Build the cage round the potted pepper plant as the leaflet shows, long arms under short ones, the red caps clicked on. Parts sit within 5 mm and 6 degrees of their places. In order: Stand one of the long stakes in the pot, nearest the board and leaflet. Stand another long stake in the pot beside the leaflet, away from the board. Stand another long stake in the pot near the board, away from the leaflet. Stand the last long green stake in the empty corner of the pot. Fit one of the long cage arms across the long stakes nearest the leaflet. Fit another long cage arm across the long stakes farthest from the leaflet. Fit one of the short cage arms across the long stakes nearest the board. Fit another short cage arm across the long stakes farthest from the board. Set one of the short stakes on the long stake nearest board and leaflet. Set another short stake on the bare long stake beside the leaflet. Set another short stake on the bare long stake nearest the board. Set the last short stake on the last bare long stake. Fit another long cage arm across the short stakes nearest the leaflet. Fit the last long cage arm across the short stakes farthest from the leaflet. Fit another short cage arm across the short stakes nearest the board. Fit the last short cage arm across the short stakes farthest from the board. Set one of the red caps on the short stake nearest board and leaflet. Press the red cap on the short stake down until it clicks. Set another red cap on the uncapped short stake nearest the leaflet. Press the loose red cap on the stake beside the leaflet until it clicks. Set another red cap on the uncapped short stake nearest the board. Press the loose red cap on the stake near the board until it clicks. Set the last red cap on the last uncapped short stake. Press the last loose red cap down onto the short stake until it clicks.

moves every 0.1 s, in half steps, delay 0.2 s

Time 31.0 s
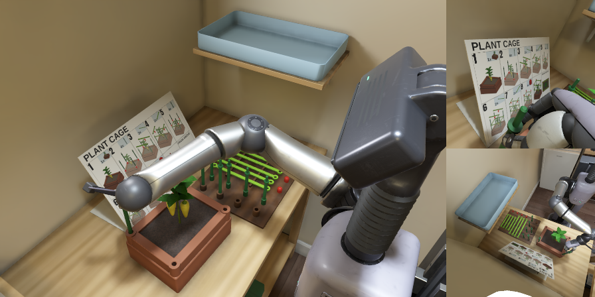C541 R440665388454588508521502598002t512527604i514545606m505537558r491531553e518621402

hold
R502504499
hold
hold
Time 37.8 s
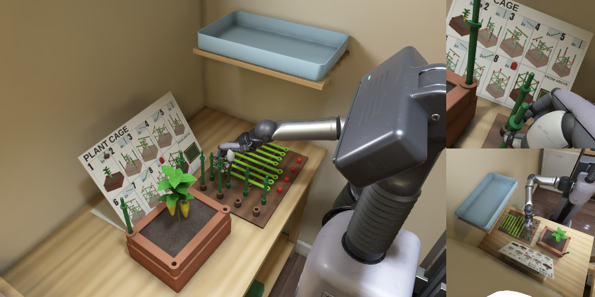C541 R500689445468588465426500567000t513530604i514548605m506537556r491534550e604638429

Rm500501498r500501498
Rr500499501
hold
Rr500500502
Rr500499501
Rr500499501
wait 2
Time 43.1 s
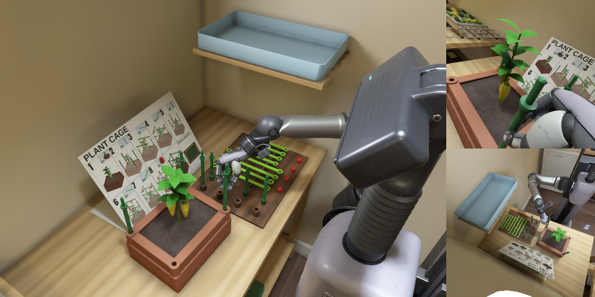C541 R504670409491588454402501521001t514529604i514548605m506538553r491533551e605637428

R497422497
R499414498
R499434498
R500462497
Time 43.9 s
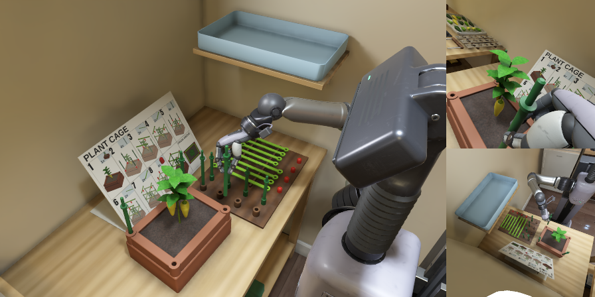C541 R504655409492588454402502521001t513529604i514548605m506538553r491533551e603634429

R497550500
R500572500503500500500
R500574500
R500558497
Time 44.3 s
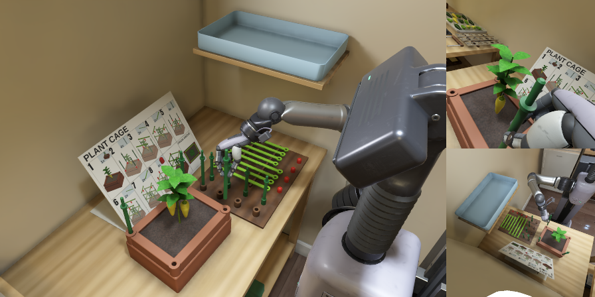C541 R504661409492589454402502521001t513529604i514548605m506538553r491533551e604635429

R499536498
R499520498
R499512498
R499512498
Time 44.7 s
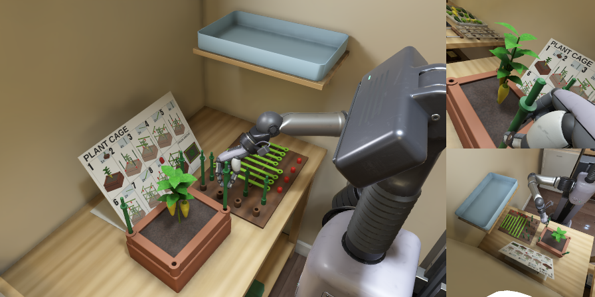C541 R504669409491589455402501521001t513529604i514548605m506538553r491533551e605636428

R500514497
R500524497
R500534497
R499546498
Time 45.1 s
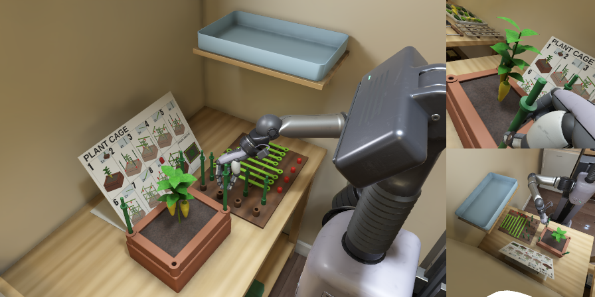C541 R504671409491589455402501521001t513529604i514548605m506538553r491533551e605637428

R499550498
R499538498
R499520498
hold
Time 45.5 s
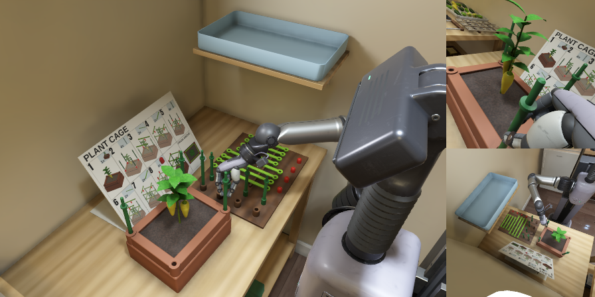C541 R504680409491589455402501521001t513529604i514548605m506538553r491533551e605638428

hold
R499498498t501506498i501494498r500499501
R499496498t500502499i500498499r500499500
R499494498t500499500i500501500r500501500
R499492498t500498500i500502500r500501499
R500490497t500497500i500503500
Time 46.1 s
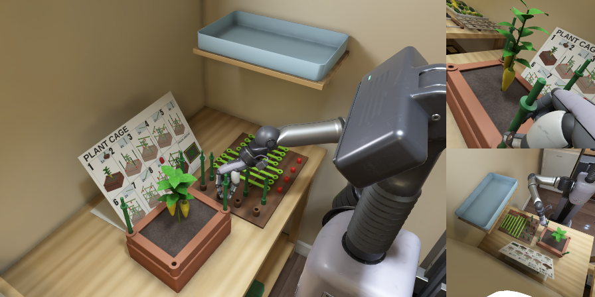C541 R504680409491589455402501521002t513529604i514549605m506538553r491532551e605638428

R500486497t500496500i500504500
R500458497t500488500i499512500m500499504r500500502
R499428498t500488500i499513500m500500505r500500504
R498410501500504500500m500500505
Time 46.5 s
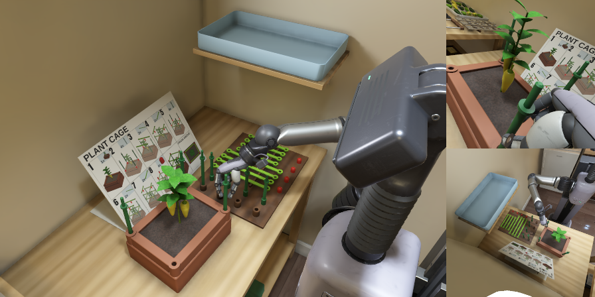C541 R504679409491589455402501521006t513526604i514551605m506538553r491533551e605638428

R499414506500510500500i499505500m500500505r500501503
R497428518500518500500m500499504
R495444535500524500500m500499504
R490460552500528500500
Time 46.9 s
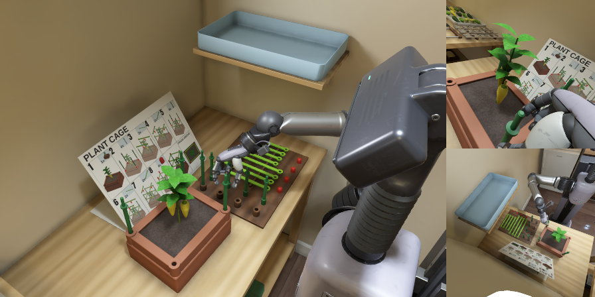C541 R504665410490589456403501525024t513515604i513564605m506537559r491533555e605636428

R487474567500532500500
R481490578498536501500
R474506585498542501500
R465524590500546500500
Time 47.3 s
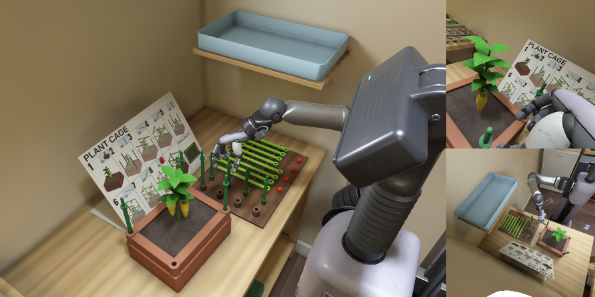C541 R502658419483589458408501540024t513514604i513564605m506537562r491534555e605635428

R458538588501548502500
R451544589501548502500
R448546588501548502500
R450538587501548502500
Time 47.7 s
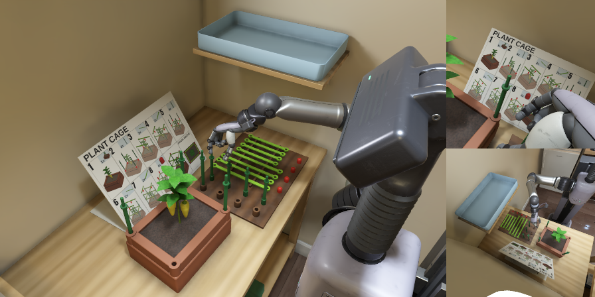C541 R496662434472589463422501563024t513514604i513564605m506537562r491534555e601634430

R455532581501544502500
R464532563501532502500
R472534545501520502500
R485528525
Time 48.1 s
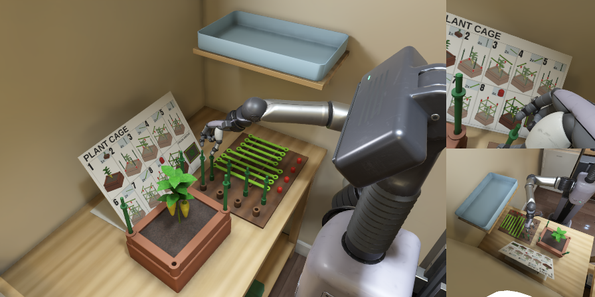C541 R488669449462588472441501581024t513514604i513564605m506537562r491534555e593632432

hold
hold
hold
hold
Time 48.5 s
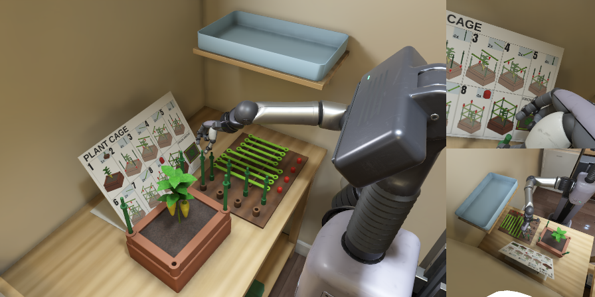C541 R485673454461588474446501584024t513514604i513564605m506537562r491534555e590631433

R500530497t500505500i500496500e501514502
R500560497
R502580499t500505500i500496500
R502572499t500504500i500496500
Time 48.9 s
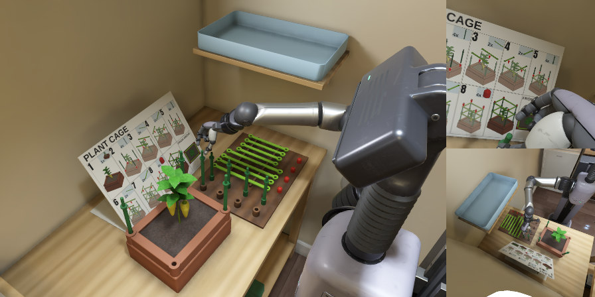C541 R485677454461588474446500584020t513517604i513562605m506537562r491534555e590633433

R500552497t500504500i500496500
R499534496t500504500i500496500
Rt500504500i500496500
Rt500504500i500496500
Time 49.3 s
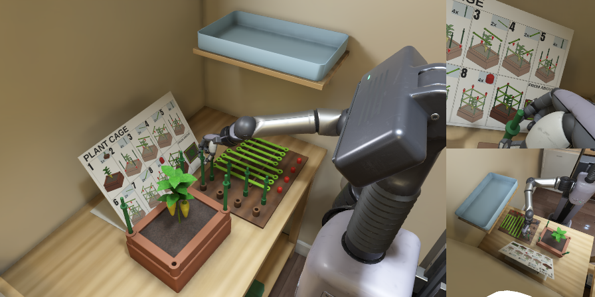C541 R486687454460588474446500584014t513521604i513558605m506537562r491534555e589635433

Rt500504500i500496500
Rt499504500i500496500
Rt499504500i500496500
Rt499504500i500496500
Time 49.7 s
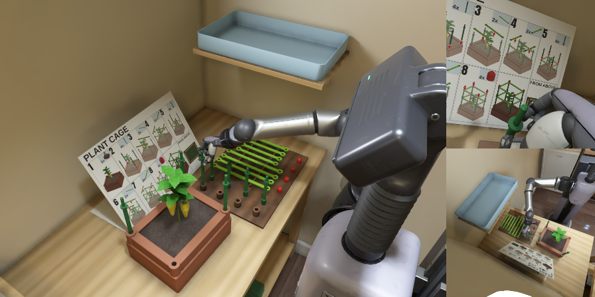C541 R485689454460588474446500584007t513525605i513554605m506537562r491534555e589635434

Rt500505500i500496500
Rt500505500i500495500
Rt500502499i500498499
Rt501505498i501494498m500500499r500500499
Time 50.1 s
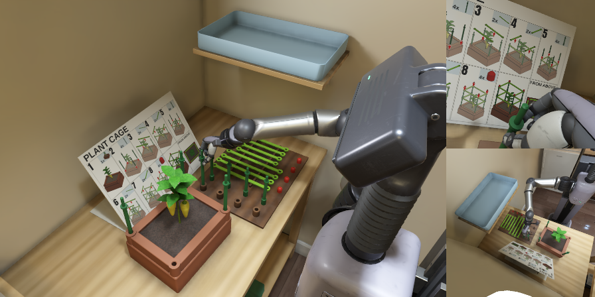C541 R485688454460588474446500584001t512529605i513550606m506537562r491534555e589635434

Rr500498500
hold
Rr500498500
Rr500498499
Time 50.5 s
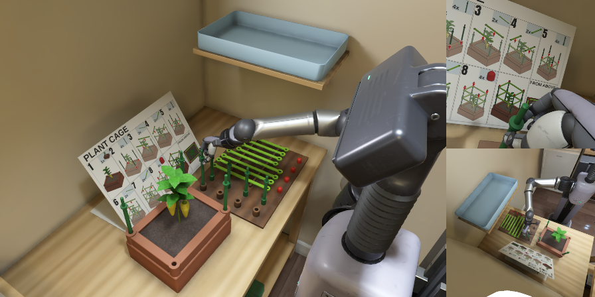C541 R485688454461588474446500584001t513529604i513549605m506537561r491532555e589635434

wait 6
R500478497
R500454497
R502426490
R506410479500496500500
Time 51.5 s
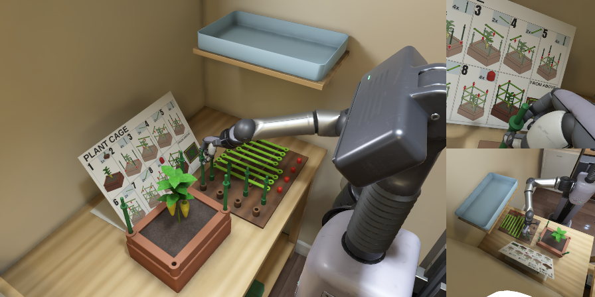C541 R485687454461588474446500584001t513529604i513549605m506537561r491531554e589635433

R512404454500492500500
R517408432500486500500
R522414416500484500500
R522418413500484500500
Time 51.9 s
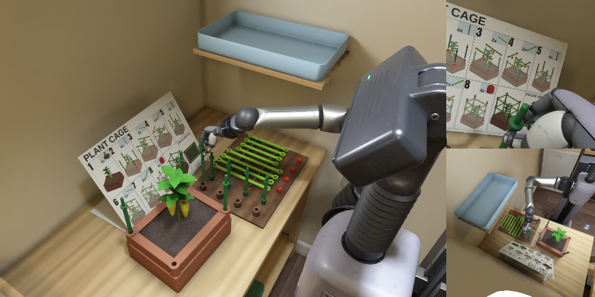C541 R487673450461588473444500583001t513529604i513549605m506537561r491531554e593632432

R520422414500486500500
R517426419502486499500
R513428420500486500500
R511430419500486500500
